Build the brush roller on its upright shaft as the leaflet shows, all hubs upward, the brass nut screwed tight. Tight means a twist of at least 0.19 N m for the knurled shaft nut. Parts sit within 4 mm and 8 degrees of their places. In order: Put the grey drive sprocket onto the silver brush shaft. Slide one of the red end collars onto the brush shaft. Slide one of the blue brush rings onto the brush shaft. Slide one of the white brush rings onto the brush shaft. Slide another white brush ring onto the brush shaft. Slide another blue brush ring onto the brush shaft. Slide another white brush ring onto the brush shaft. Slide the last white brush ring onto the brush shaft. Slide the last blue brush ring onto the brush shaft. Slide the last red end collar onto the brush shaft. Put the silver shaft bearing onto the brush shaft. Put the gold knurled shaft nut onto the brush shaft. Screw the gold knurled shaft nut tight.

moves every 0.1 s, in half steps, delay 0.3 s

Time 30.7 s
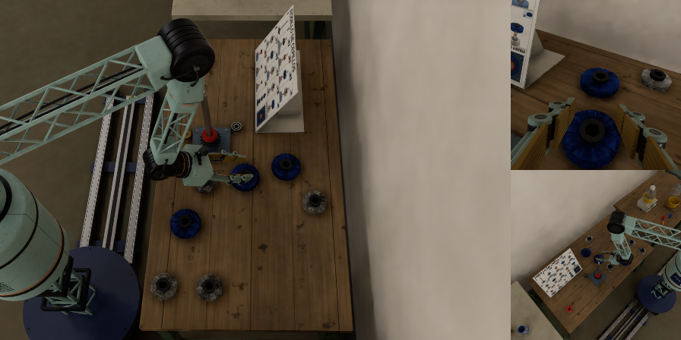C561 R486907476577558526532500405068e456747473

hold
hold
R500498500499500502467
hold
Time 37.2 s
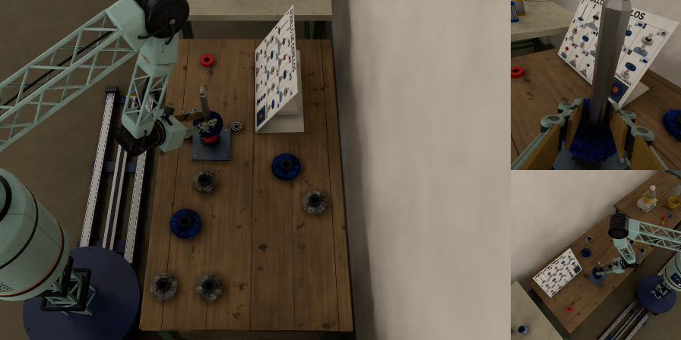C561 R453884513557557559572500430045e441727491

R498516499499500502517
hold
R500502500
hold
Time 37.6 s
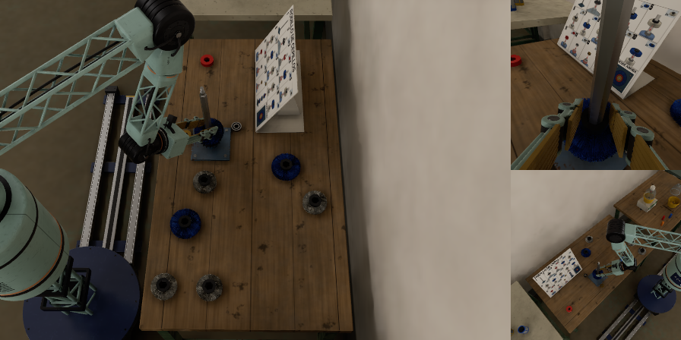C561 R453895513557557559572500430044e443738492

R500500500
hold
hold
hold
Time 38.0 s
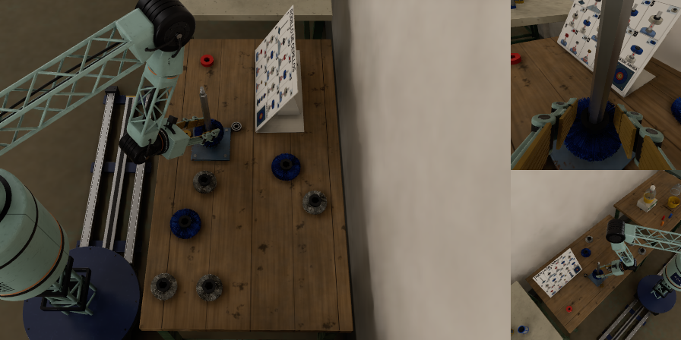C561 R453896513557558558572500430062e443738492

R489494484500500500506
R477490465500502500500
R473488434500508500500
R475492411500512500500
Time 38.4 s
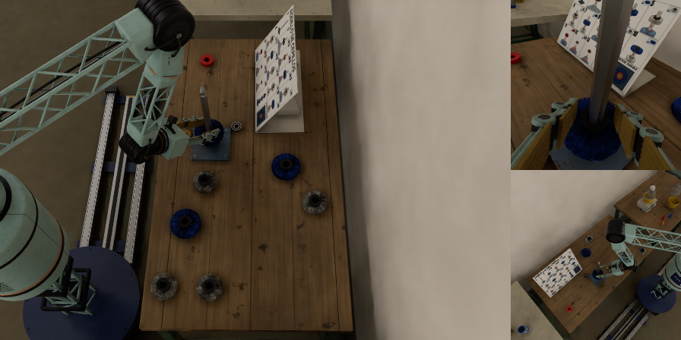C561 R453895513557558558572500430062e443738492

R486498393499518502500
R500506389499522502500
R508520390500522500500
R512530396500522500500
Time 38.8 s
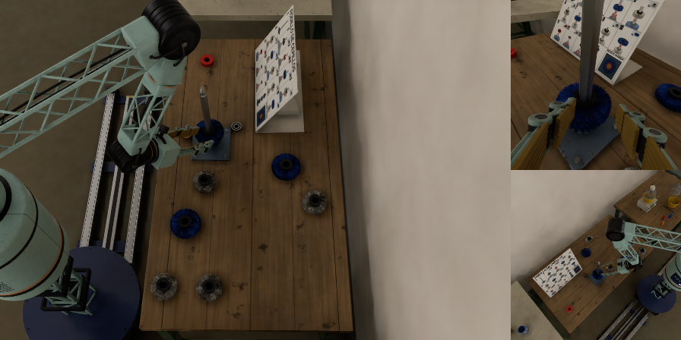C561 R447893498560559554567500426068e446741488

R509530419500516500500
R503524447498510499500
R501516473
hold
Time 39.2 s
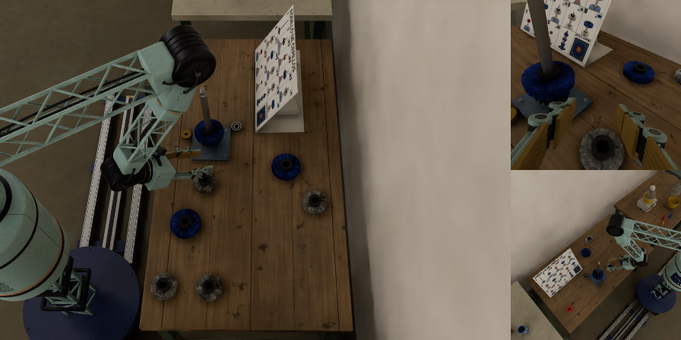C561 R449897476566560545556501417068e456752474

hold
R500500500500502500500
hold
hold
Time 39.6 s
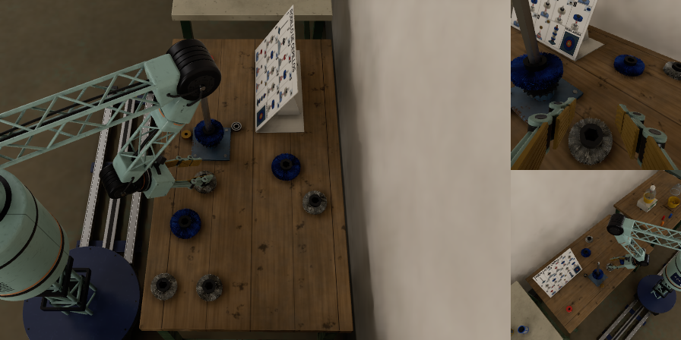C561 R449900471567560543553500416068e459758468

R500518500
R500538500
R500556500
R498562499
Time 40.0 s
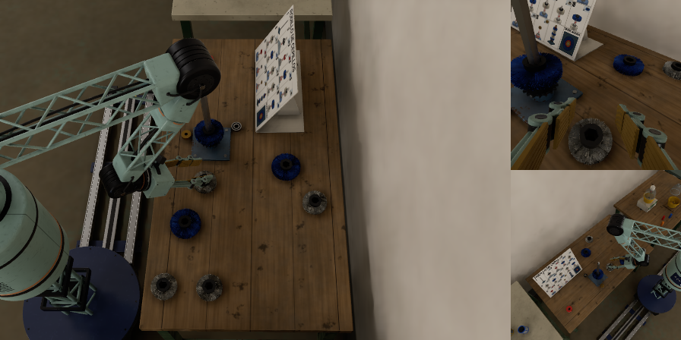C561 R449900471568560542553500415068e459758469

R498552499
R500534500
R500514500
R500504500
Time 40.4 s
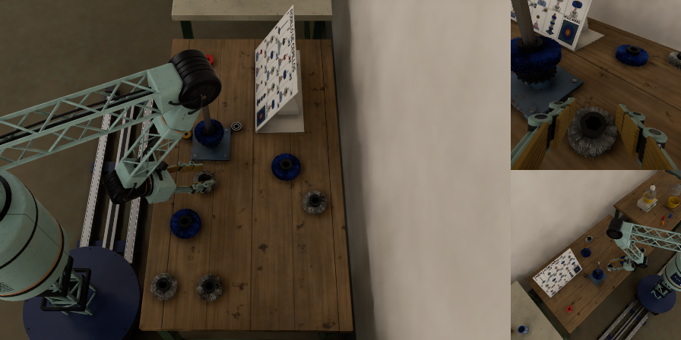C561 R449912471568560542553500415068e459769469

hold
R500500500499500502467
R500500500
hold
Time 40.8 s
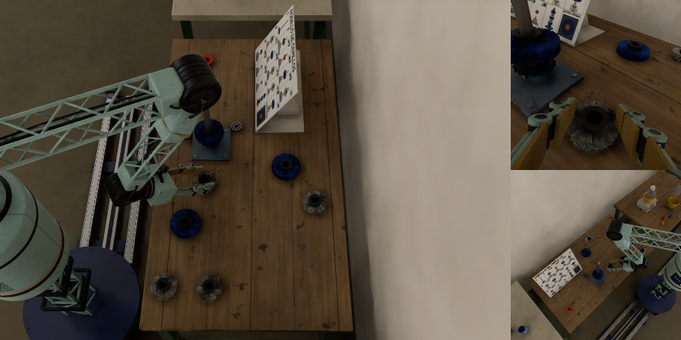C561 R449915471568560542553500415068e458773469

hold
hold
hold
hold
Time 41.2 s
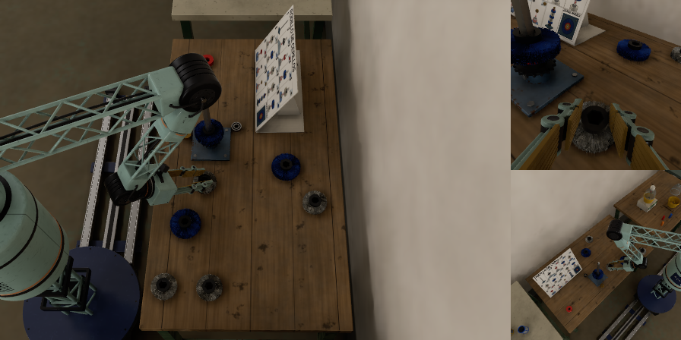C561 R449915471568560542553500415045e458772469

hold
R502484501
R502466504
R504440508
R507422513
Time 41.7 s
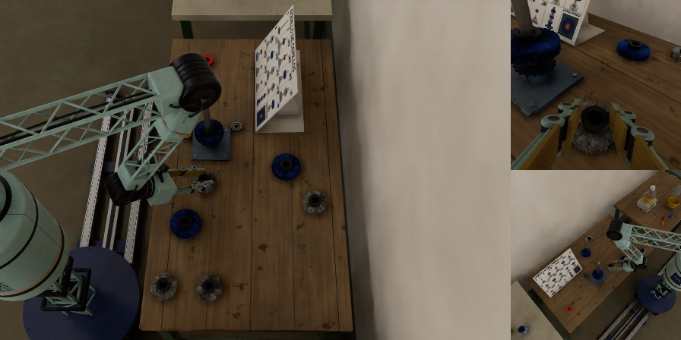C561 R449915471568560542553500415044e458772469

R515408519500498500500
R520400523
R523398523
R526396522500498500500
